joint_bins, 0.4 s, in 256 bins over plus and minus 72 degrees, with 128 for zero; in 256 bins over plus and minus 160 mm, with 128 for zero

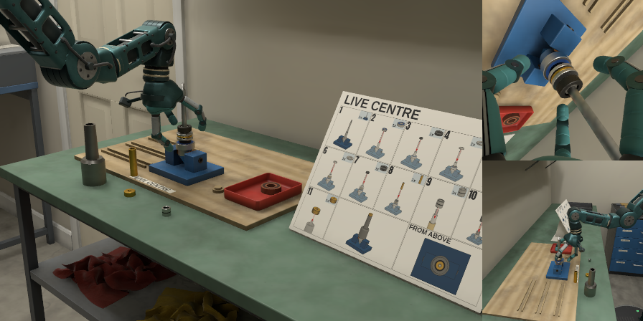R joints -4 33 69 1 -110 5, 621 35 126, 53 0 -85, 85 0 53, 87, tips 0 -53 155, 44 25 154, -44 26 154. Torso joints 829. Camera -484 -966 552, 76 56 -32, 59 -80 -1

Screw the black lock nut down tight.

127 117 149 127 129 128 129 128 136 127 123 126 128 133 125 127 128
